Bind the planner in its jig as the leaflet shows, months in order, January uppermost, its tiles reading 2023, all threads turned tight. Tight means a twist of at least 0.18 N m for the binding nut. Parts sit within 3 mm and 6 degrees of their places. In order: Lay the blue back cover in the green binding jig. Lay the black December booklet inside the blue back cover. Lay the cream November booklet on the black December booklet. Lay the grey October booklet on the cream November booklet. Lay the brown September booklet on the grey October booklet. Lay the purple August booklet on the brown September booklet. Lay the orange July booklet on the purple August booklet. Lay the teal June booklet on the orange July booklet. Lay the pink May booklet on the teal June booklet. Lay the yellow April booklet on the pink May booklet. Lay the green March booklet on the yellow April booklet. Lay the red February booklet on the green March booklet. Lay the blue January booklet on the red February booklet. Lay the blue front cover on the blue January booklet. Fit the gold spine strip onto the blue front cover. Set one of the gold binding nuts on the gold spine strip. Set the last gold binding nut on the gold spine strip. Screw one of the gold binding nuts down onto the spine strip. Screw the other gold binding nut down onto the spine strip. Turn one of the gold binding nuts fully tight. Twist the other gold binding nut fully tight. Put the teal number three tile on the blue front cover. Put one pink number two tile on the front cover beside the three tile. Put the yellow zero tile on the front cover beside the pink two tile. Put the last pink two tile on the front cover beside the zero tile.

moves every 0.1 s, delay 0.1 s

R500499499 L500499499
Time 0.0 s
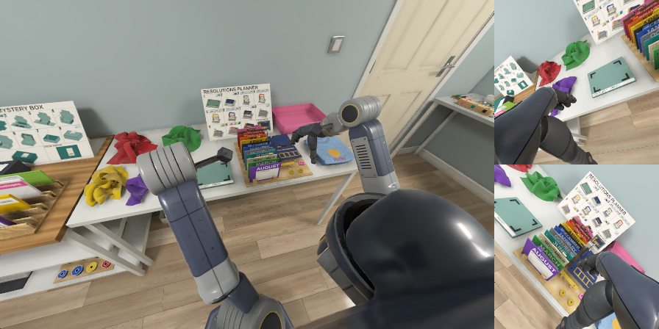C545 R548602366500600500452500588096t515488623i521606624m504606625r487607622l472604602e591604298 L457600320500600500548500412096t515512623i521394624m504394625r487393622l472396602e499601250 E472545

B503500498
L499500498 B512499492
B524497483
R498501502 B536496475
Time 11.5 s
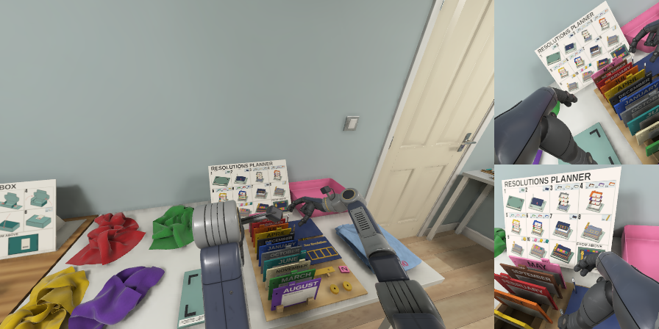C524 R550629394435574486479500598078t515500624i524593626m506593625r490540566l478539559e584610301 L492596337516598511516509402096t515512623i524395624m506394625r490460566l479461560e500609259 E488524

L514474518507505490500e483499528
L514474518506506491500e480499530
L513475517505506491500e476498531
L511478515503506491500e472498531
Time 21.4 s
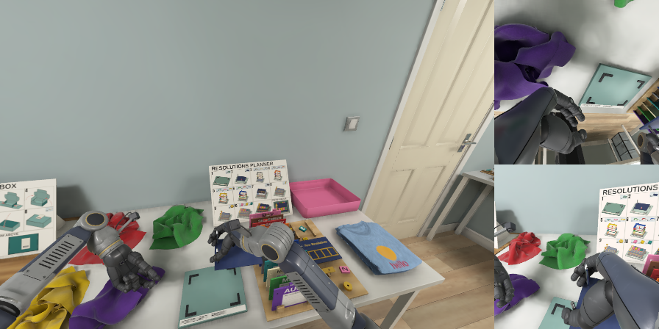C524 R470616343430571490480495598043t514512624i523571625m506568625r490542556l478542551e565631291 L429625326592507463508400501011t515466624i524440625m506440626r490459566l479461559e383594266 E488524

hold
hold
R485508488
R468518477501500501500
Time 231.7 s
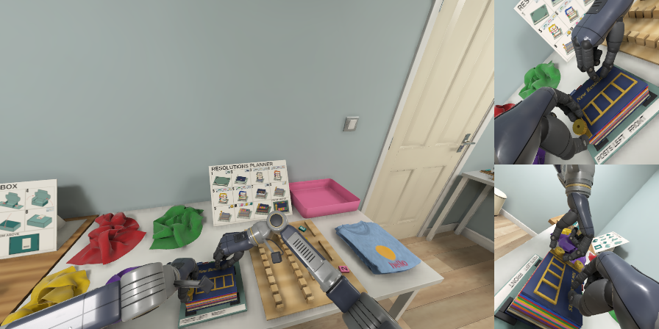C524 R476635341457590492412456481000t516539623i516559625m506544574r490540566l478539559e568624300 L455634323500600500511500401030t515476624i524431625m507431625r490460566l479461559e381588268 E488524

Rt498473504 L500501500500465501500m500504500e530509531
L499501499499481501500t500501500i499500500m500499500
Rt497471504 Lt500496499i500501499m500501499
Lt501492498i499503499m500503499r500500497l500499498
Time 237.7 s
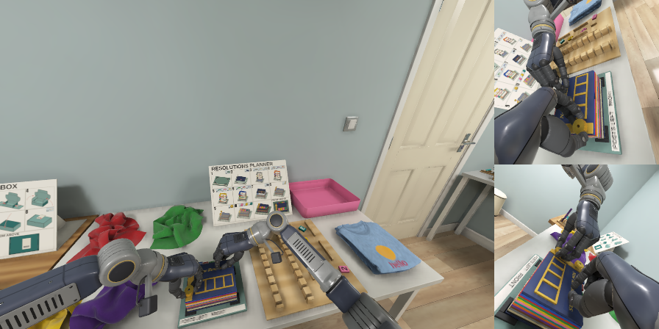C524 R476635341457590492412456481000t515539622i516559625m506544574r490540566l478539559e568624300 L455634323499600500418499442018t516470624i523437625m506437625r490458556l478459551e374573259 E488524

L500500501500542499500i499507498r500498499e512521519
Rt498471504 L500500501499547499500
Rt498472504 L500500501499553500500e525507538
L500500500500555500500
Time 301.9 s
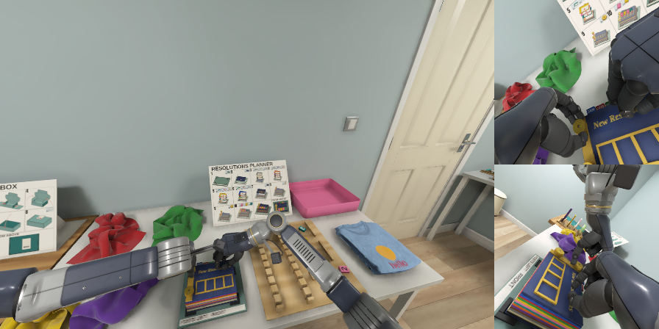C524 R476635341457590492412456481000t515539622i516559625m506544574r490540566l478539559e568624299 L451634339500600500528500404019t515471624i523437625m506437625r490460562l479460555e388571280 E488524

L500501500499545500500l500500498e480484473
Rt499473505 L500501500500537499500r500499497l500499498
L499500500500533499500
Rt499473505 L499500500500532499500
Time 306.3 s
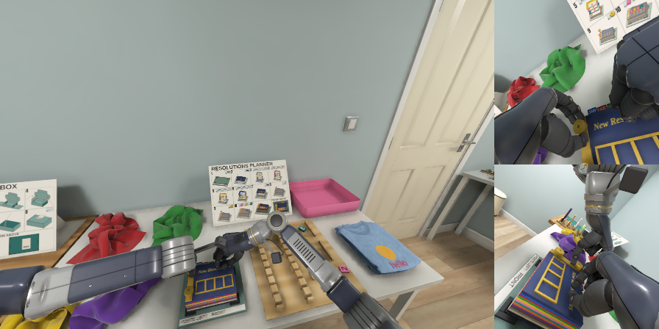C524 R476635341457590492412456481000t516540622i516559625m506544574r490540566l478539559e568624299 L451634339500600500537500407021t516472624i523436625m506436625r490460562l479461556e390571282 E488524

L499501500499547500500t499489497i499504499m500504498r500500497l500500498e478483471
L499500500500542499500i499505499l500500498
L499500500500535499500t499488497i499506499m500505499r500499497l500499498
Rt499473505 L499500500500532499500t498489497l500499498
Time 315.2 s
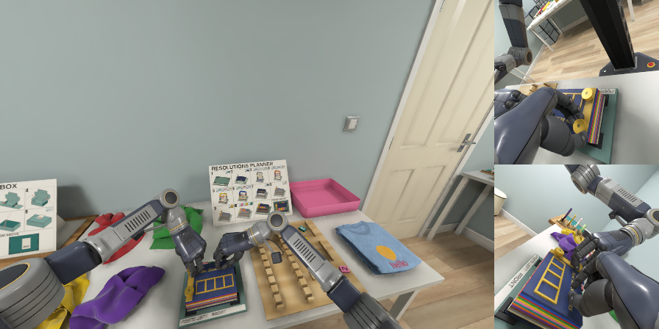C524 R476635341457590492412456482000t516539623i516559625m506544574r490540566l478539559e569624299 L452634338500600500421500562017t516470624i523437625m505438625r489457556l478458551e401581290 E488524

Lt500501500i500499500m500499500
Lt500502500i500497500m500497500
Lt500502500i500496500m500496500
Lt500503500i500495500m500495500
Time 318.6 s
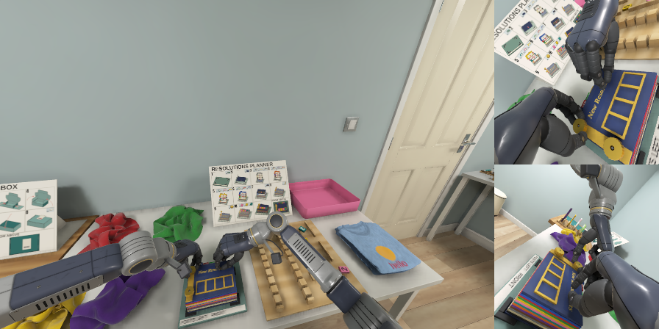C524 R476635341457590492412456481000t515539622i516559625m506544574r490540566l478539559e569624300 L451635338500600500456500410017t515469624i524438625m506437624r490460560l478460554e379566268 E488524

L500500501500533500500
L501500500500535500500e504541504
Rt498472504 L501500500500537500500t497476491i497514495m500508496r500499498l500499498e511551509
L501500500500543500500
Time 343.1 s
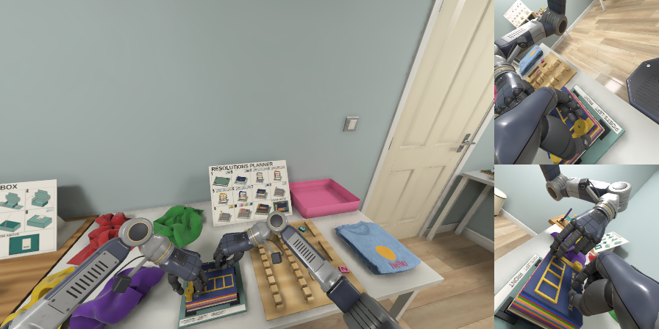C524 R476635341457590492412456481000t516540623i516559625m506544574r490540566l478539559e568624299 L455635323500600500400500505031t518477624i524430625m506431625r490459560l479460555e389605267 E488524

Rt498470504 L499500501500487500500r500500502l500500502
L498501502501471500500r500500502e491508479
L498501501501463500500r500500502l500500502
L499500501500461500500t499500500r500500502
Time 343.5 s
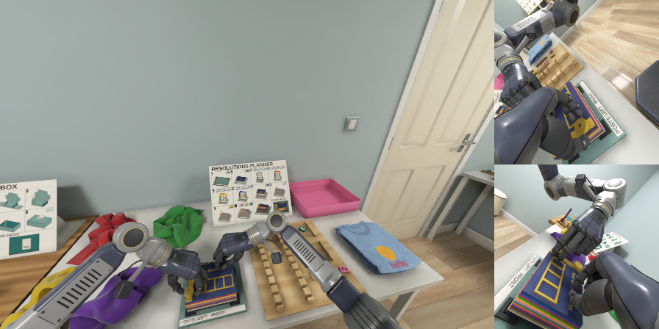C524 R476635341457590492412456481000t516540623i516559625m506544574r490540566l478539559e568624299 L454635324500600500401500483030t516476624i524430625m506431625r490460564l478460558e387607263 E488524

Rt498469503 L500500501500467500500
L500500500500476500500t499499500i499502500m500502500l501501501
L500500500500487500500t500490500i499511500m500510500
Rt498470504 Lt500495499i499503499m500502499
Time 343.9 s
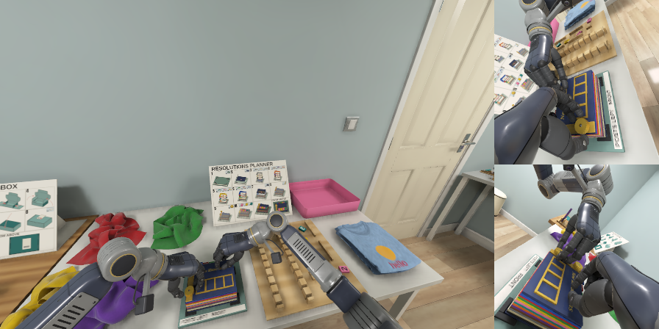C524 R476635341457590492412456481000t515539622i516559625m506544574r490540566l478539559e568624300 L454635324499600500421500439030t515476624i524431625m506431625r490460566l478460559e385610256 E488524

Rt498471504 L500500500500499500500t500500501i500502500m500501500
Rt498472504 Lt500499500i500502499m500502500
Rt498473505 Lt501486496i499509498m500508498r500500498l500500499
Lt503473491i498515496m500513495r500500497l500500497
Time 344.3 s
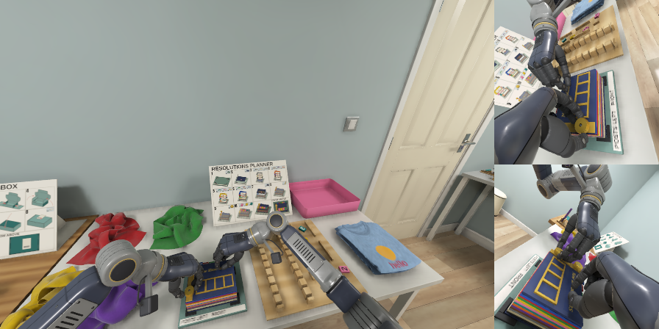C524 R476635341457590492412456481000t515538622i516559625m506544574r490540566l478539559e568624299 L454635324500600500424500435023t515473625i524435625m506435625r490460566l479461560e385611255 E488524

Rt499474505 Lt504467486i498518494m499514493l501500497
Li498518494m499511495r500500497
Li497519493r500500497l501499497
Li496520493
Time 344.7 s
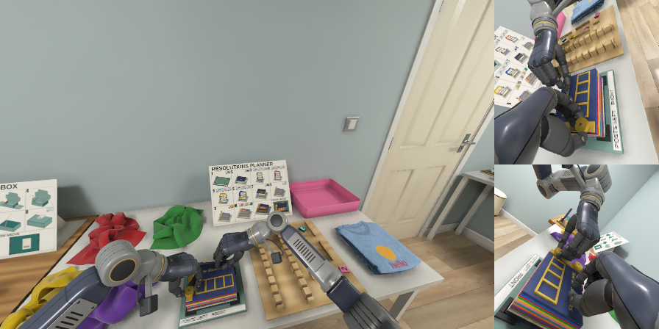C524 R476635341457590492412456481000t515539623i516559625m506544574r490540566l478539559e569624299 L454635324499600500424500435015t515469624i525436625m505443623r490460563l479461557e385611255 E488524

Lm500508497r500500497
Rt498473504 L502500500500501500500t503470488m501507497r500500497l500500498
Rt498472504 L502500500500507500500t503471488i497520493l500500498
L502500500500514500500t503473489i497519493m500506497r500499497l500500498
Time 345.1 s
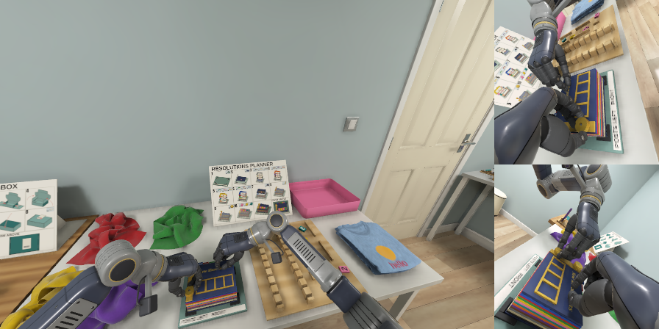C524 R476635341457590492412456481000t515539623i516559625m506544574r490540566l478539559e569624300 L454635324499600500423500437015t515469624i524436626m506443623r491460559l479460553e385611255 E488524

L502500500500518500500t505476491i498518494m500505498l500499498e499492508
L502500498500519500500t508480493i498516495m500503499
L502500498500519500500t508481493m501500500r499499499
L503500497499518500500t509487496i497514496m500498501l500499499
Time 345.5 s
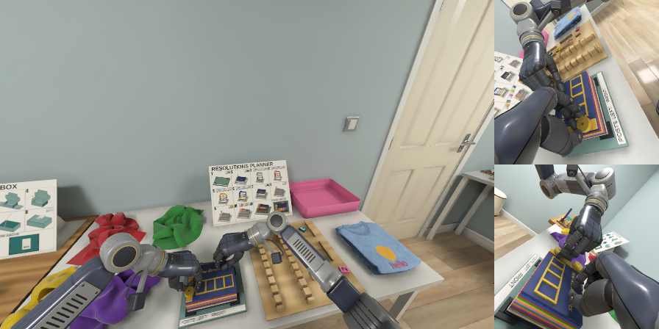C524 R476635341457590491412456481000t516539623i516559625m506544574r490540566l478539559e569624299 L454635325500600501409500458007t510463622i524436626m506447622r491459557l479459551e385609257 E488524

Rt498471504 L502500496499512500500t510489496m500497501r499499499
Lt509491497i498514495m499500499r500498499
Rt497471504 Li499515495m500500499
Lt509489496m500501499
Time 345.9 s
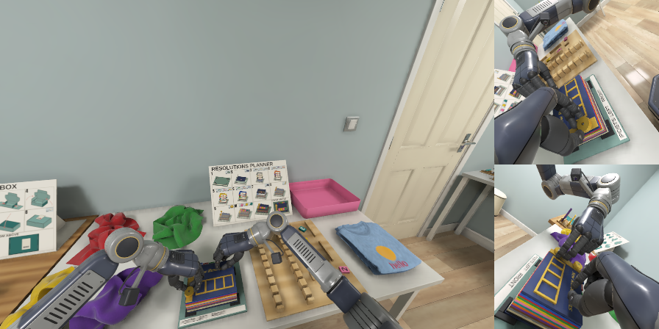C524 R476635341457590491412456482000t516539623i516559625m506544574r490540566l478539559e569624299 L454635324500600501405500470010t511466623i524436626m506446622r490457556l478458550e386607260 E488524

L500500499500500500500t509485495i498516494m500502499
hold
L500500498t509483495i497518494m500503500
Lm500502500
Lt508484495i498517494
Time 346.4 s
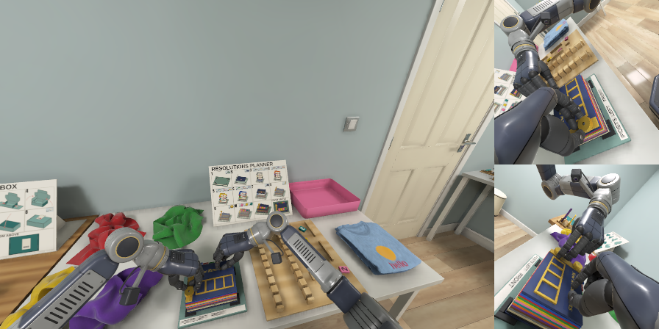C524 R476635341457590492412456481000t516539623i516559625m506544574r490540566l478539559e569624299 L454635325500600502405501470008t513465623i523437626m506448621r490457556l478458550e386608260 E488524

Lt504493498i499508498
Lt500501500i500500499m500499500
Lt500502500i500498500m500497500
Rt497470504 Lt500503499i500497499m500495500
Lt501503500i500497500m500495501
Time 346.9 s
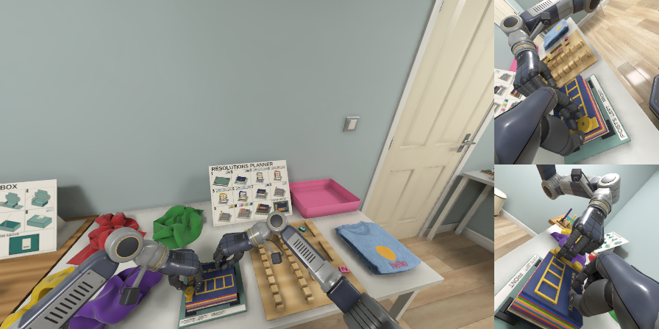C524 R476635341457590492412456481000t515539623i516559625m506544574r490540566l478539559e569624299 L454635325500600502405501470011t511467623i524435626m506448621r490457556l478458550e386608260 E488524

Lt502506500i500495500m500489502r500502502l500501502
Lt503508501i500497500m500486503r500501504l500502505
Lt503507501i500499500m500487503r500502507l500501504
Lt502503501m500494502l500500504
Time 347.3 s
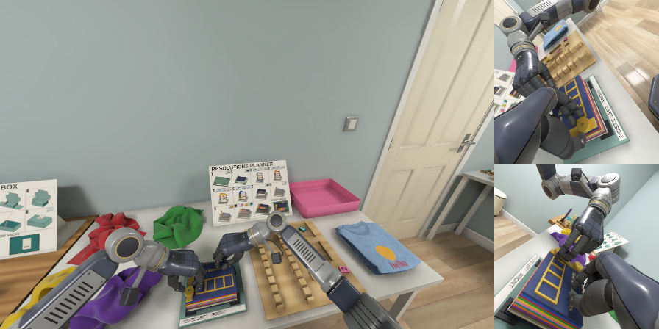C524 R476635341457590492412456481000t515539623i516559625m506544574r490540566l478539559e568624299 L454635325500600502405500470025t513473623i524430626m506437623r490458558l478460552e386608260 E488524

Lr500500504l501501504
Lr500500502l501501504
Lr500500502
Rt498469504 Ll500500502
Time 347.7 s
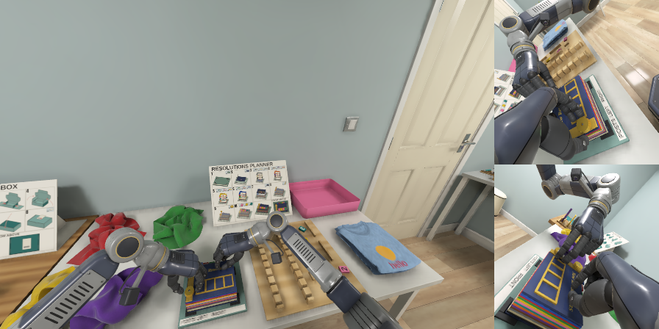C524 R476635341457590492412456481000t515539623i516559625m506544574r490540566l478539559e568624299 L454635325500600501405500470031t515476624i524431626m506431625r490459564l479461558e386608261 E488524

Lr500501501
Lr500501501
Lr500501501
hold
L500500501499501500500
hold
L500500501
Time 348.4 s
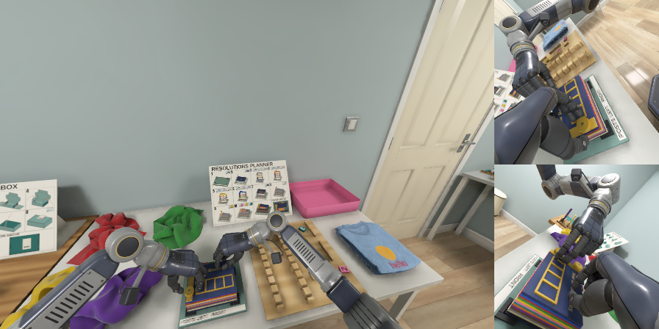C524 R476635341457590492412456481000t515539623i516559625m506544574r490540566l478539559e568624299 L454635325500600501404500471031t515476624i524431626m506431625r490460566l479461560e386607261 E488524

Rt498469503
hold
L501500500500496500500
Rt498468504 L501500497500483500500
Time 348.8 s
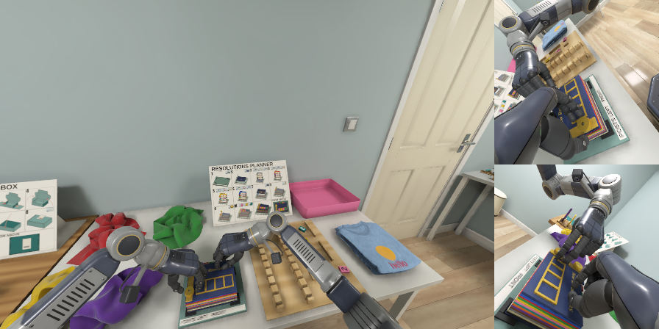C524 R476635341457590492412456481000t515538622i516559625m506544574r490540566l478539559e569624299 L454635325500600501405500470031t515476624i524431626m506431625r490460566l479461560e386607261 E488524

Rt498469504 L502501494499473500500
Rt498470504 L502500496500474500500
L501500499500481500500t500496500i500506500m500504500e498502492
Rt499471504 L500501500500491500500t500489500m500510500
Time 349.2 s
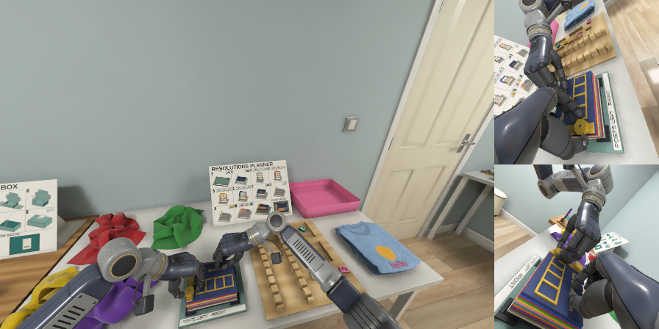C524 R476635341457590492412456481000t515538622i516559625m506544574r490540566l478539559e569624300 L455635324500600500420500440030t515476624i524431626m506431625r490460566l479461560e385610256 E488524

Rt499472504 Li500506499
Rt499473505 L500500500500500500500t500501500i500506500m500505500
Lt501493498i499505499m500501499
Rt499474505 Lt502480493i498510497m500507496r500499498l500500498
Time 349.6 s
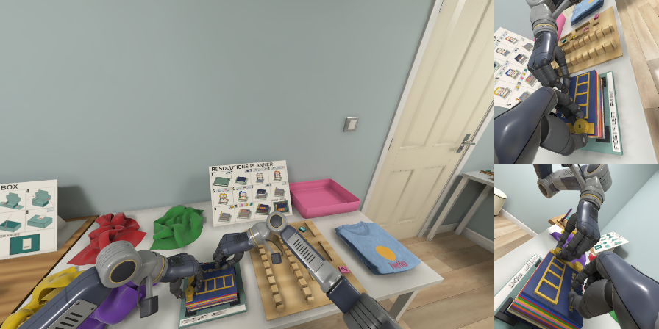C524 R476636341457590492412456481000t515539622i516559625m506544574r490540566l478539559e568624299 L455635324500600500423500436021t515473625i524436626m506438626r490460566l479461560e385610255 E488524

Lt504467487i498515494m500512493r500500497l501500497
Lt504465486i498516494m500513494
Lt504466486i497517494m499513494r500500497l501499497
Lr500500497
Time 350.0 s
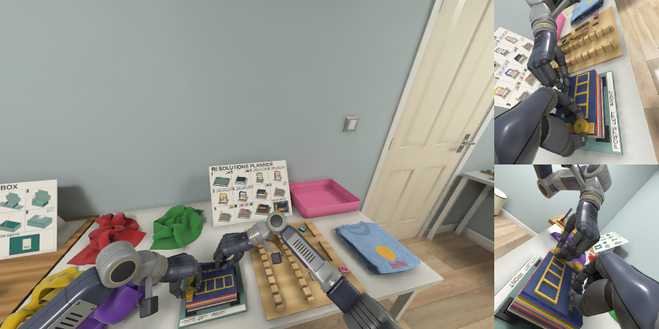C524 R476636341457590492412456481000t515539623i516559625m506544574r490540566l478539559e569624299 L455635324500600500423500436017t515470624i525438625m507440624r490460563l479461557e385610255 E488524

L501500500l500500498
Lt504468487m500512495r500500497l500500498
L501500500500502500500t504470488i498517494m501510496l500500498
Rt499472504 L501500500500508500500t504471488i498516494r500499497l500499498
L501500500500515500500t503472489m500509496l500499498
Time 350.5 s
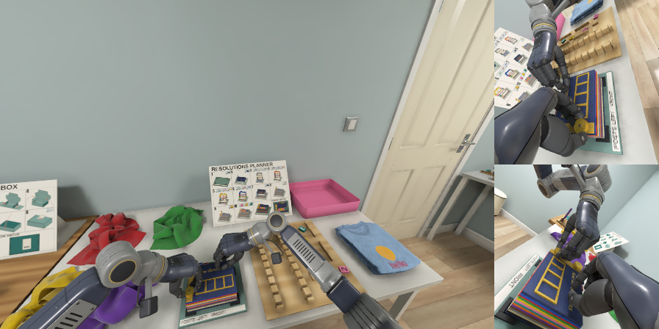C524 R476636341457590492412456481000t515539623i516559625m506544574r490540566l478539559e569624299 L455635323500600500423500437016t515470624i524437626m505441624r490460559l479460554e385610255 E488524

L502500500500518500500t502473490i497515495l500499498
L502500500500519500500t501474490i497514495m500508496r499499499
L501500500499518500500t500474490r499499499l500499499
L501500500499515500500t498474490i498514495m500507497
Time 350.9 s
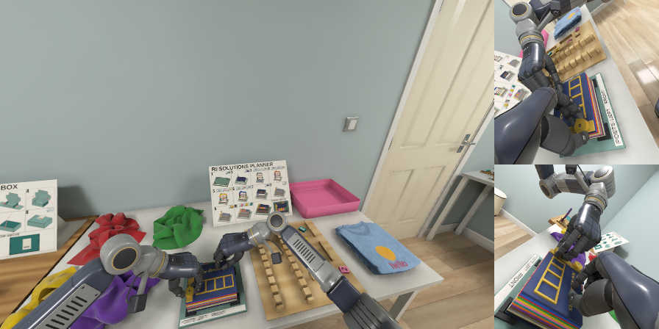C524 R476636341457590492412456481000t516539623i516559625m506544574r490540566l478539559e569624299 L455635324500600500410500457016t518470624i524437626m505441624r490459557l478459552e385609258 E488524

L501500500500509500500
Rt498471504 Lt495473489i498515494r500499499
L501500499
hold
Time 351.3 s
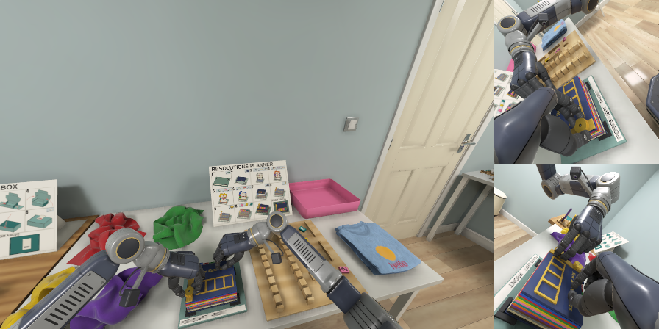C524 R476636341457590492412456481000t516539623i516559625m506544574r490540566l478539559e569624299 L455635324500600500405500470016t520470624i523437625m505442624r490458556l478458551e386608260 E488524

Lt496481494i499511497m501505498
Lt498494498i500503499m500502499
Lt500501500i500499500m500499500
Lt500502500i500498500m500498500
Lt500503500i500497500m500496500
Rt498471504 Lt499503500i500495500m500495500r500501501
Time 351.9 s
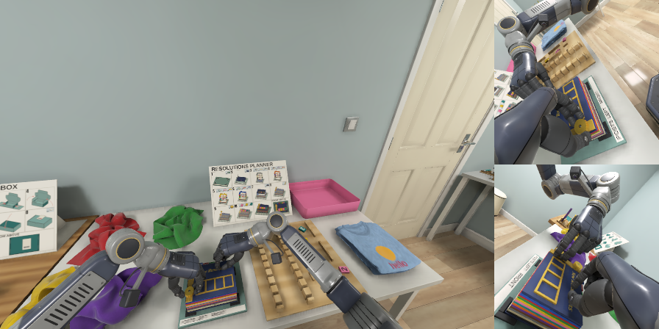C524 R476636341457590492412456481000t516539623i516559625m506544574r490540566l478539559e569624299 L455635323500600500404500470021t521473624i523435625m505439624r490458556l478458551e386608260 E488524

Lt497504500i500496500m500492501r500501502l500500503
Lt496502500m501493501r500502506l500501504
Rt498471504 Lt496501500m501496501r500501505l501503504
Ll501502505
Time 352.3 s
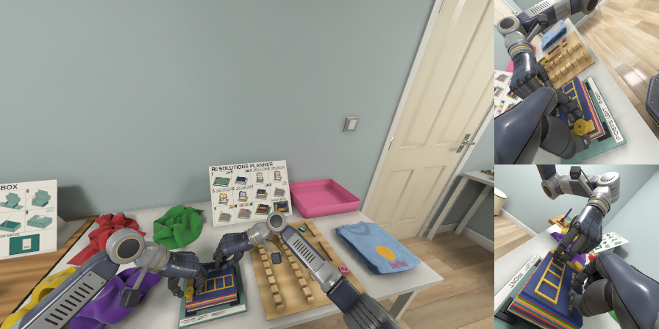C524 R476636341457590492412456481000t515539623i516559625m506544574r490540566l478539559e568624299 L455635323500600500404500471031t518476624i523430625m505431625r490459560l478459554e386608260 E488524

Lr500500502l500500503
Rt498470504 Lt499499500r500500502l500500503
Lr500500502
L500498501500499500500r500500502
L500491502500496500500r500500502l501500501
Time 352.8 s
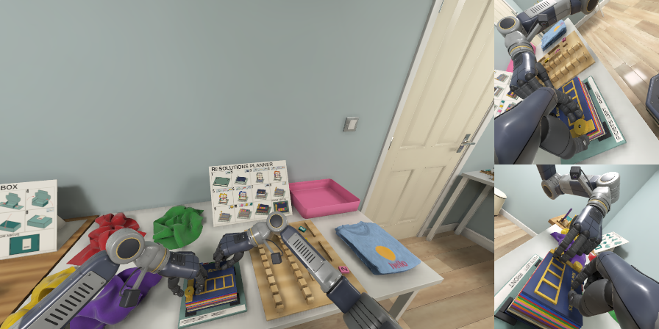C524 R476636341457590492412456481000t515539623i516559625m506544574r490540566l478539559e568624299 L455635323500600500404500471030t516476624i523430625m506431625r490460563l478461558e386608260 E488524

Rt497470504 L499486505500491500500r500500502e496491503
L496488516500487500500e497490506
L493494526500486500500e501493510
L493499531500485500500e503495511
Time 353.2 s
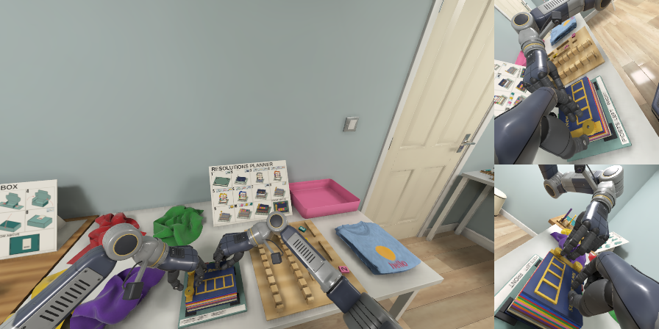C524 R476635341457590492412456481000t515539623i516559625m506544574r490540566l478539559e568624299 L454630327499600500409500459030t515476624i523430625m506431625r490460566l479461559e385605262 E488524

L494503529500485500500e504497509
L496507519501488500500e503501503
L498511508501492500500
Rt498469503 L499511502500494500500
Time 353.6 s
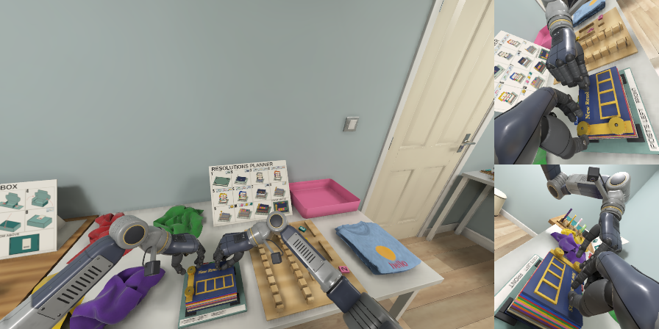C524 R476635341457590492412456481000t515539623i516559625m506544574r490540566l478539559e568624299 L452631338500600500420500441030t515475624i523430625m506431625r490460566l479461559e386603266 E488524

L500508501500496500500
L500504500
Rt498469504
Rt498471504
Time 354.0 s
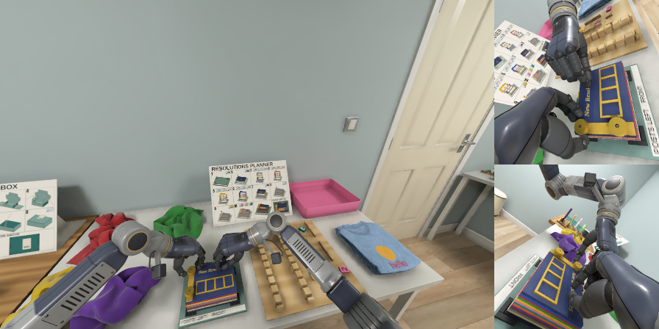C524 R476636341457590492412456481000t515538622i516559625m506544574r490540566l478539559e569624299 L451635339500600500423500436030t515476624i523430625m506431625r490460566l479461559e387605264 E488524

Rt498472505 Lt500495500i500505500m500505500
Lt500490500i501511500
Rt499473505 Lt500495500i501508500m500505500
Lt500501500i500506500m500505500
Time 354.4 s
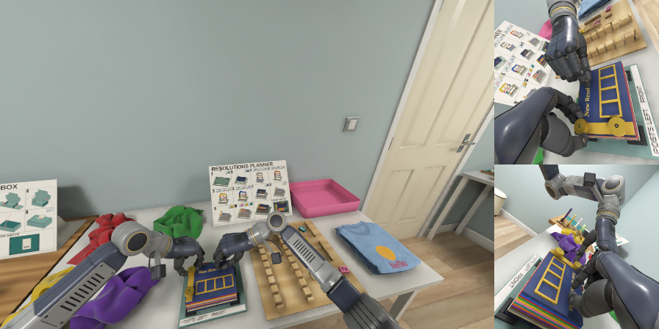C524 R476635341457590492412456481000t515539623i516559625m506544574r490540566l478539559e568624299 L451635339500600500423500436021t515472625i524436626m506435625r490460566l479461559e387605264 E488524

L500501501i499501499m500505500
Lt501489497i499507498m500503498
Lt502475492i498512496m500507496r500500497l500500498
Lt503466487i497516494m500510494
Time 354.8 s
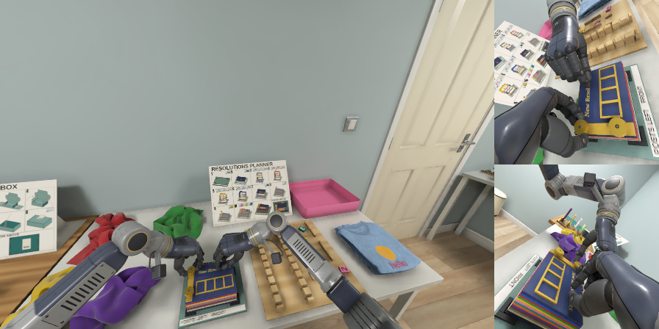C524 R476635341457590492412456481000t515539623i516559625m506544574r490540566l478539559e568624299 L451635339500600500423500436019t515472625i524438626m506439625r490460566l479461559e387605264 E488524

Lt502473491i497513496m500508497r500500497l501500497
Lt502473490i497515495m500509496r500500497
Lt502470488i498517494m499510495l501500498
Lt502468487m499511495r500500497l500500498
L500500500500502500500i497518493r500500497l500500498
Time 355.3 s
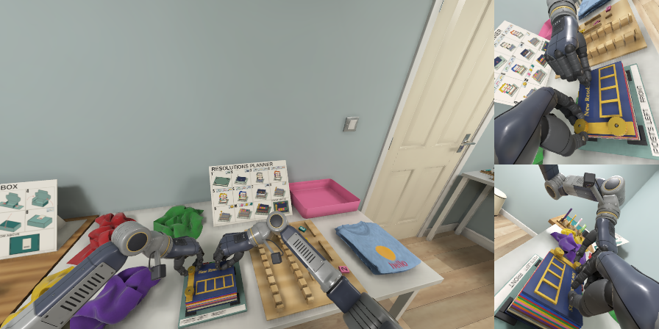C524 R476635341457590492412456481000t515539623i516559625m506544574r490540566l478539559e568624299 L451635339500600500423500436017t516470624i525438626m506439624r490460561l479460556e387605264 E488524

L501500501500508500500t502469488i496517494l500500498
L501500501500515500500t502471489m500510496r500499497l500499498
L501500501500518500500t501471489i496516494m500509496l500499498
L501500500500519500500t501473490m501507497l500499498
